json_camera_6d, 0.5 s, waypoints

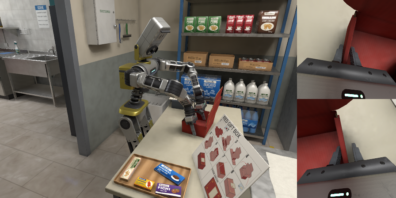R 313 224 1276, 27 96 5, -50 18 -85, 33. L 431 143 1464, 30 94 17, -52 31 -80, 22. Base. Camera 700, 0 -93 -36
{"right": {"position": [0.313, 0.224, 1.276], "rotation": [0.826, -0.204, -0.526, -0.496, 0.182, -0.849], "gripper": 0.033}, "left": {"position": [0.431, 0.143, 1.464], "rotation": [0.802, -0.147, -0.579, -0.519, 0.308, -0.797], "gripper": 0.022}, "base": [0.000, 0.000, 0.000]}

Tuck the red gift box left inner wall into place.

{"right": {"position": [0.315, 0.225, 1.276], "rotation": [0.826, -0.204, -0.526, -0.496, 0.182, -0.849], "gripper": 0.033}, "left": {"position": [0.432, 0.144, 1.464], "rotation": [0.804, -0.143, -0.577, -0.516, 0.314, -0.797], "gripper": 0.022}, "base": [0.001, 0.000, 0.000]}
